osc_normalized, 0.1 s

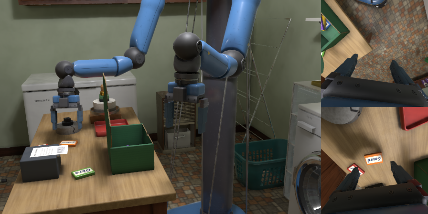R 552 -329 929, 17 13 -98, -61 80 0, 90. L 569 237 1043, 8 1 -100, -6 100 1, 94. Base. Camera 1320 716 1351, -77 -58 -27, -60 80 -2

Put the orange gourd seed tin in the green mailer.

[0.014, 0.009, -0.089, 0.000, 0.000, 0.000, -0.91, 0.000, 0.000, 0.000, 0.000, 0.000, 0.000, -1.00, 0.000, 0.000, 0.000]
